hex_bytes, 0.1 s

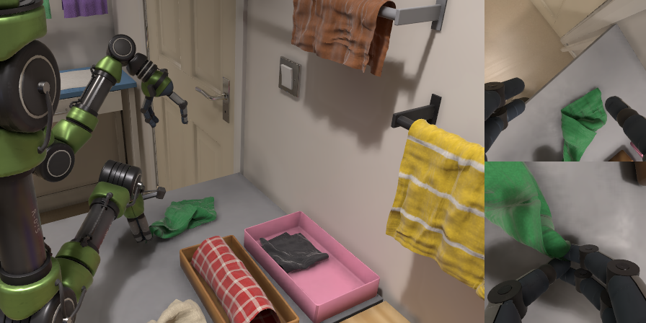R -231 752 996, 18 98 10, 31 4 -95, 0, tips 0 -4 145, 12 4 147, -12 -2 146. L -201 573 1312, 22 97 13, 95 -18 -27, 79, tips 0 49 145, 12 -48 146, -12 -47 147. Base. Camera 796, 1 47 88, 100 -2 0

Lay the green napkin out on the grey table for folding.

7FC804806800800800FFF8008008008008008008008008008008008008008008005EC800800800800800800800800800800800800
